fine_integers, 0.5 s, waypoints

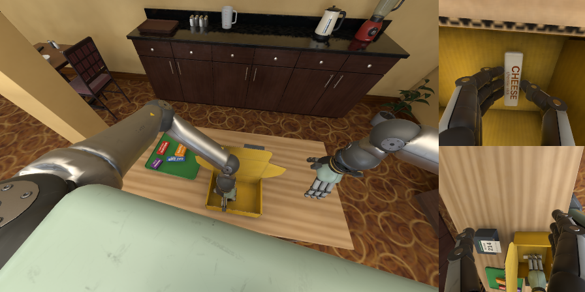R 440 -283 237, 13 2 -99, -99 -10 -14, 126, tips 0 -75 145, 23 74 147, 0 74 147, -23 74 147. L 336 47 27, 5 0 -100, -10 100 0, 26, tips 0 23 145, 23 -21 147, 0 -21 147, -23 -20 147. Base. Head 16 56. Camera 123 17 801, 53 15 -83, 27 -96 0
44024,-28287,23723,-22518,20325,-1313,12610,0,-7531,14509,2303,7364,14674,0,7364,14674,-2303,7364,14674,33622,4693,2709,-1533,30903,-31,2618,0,2299,14511,2303,-2144,14676,0,-2089,14657,-2303,-2024,14674,0,0,0,2707,9792

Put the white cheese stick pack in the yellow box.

44032,-28278,23724,-22520,20334,-1304,12610,0,-7528,14510,2303,7360,14675,0,7360,14675,-2303,7360,14675,33550,4795,8888,-1535,30907,-36,4943,0,3610,14496,2303,-3372,14682,0,-3364,14663,-2303,-3356,14680,-19,14,-1,2704,9791
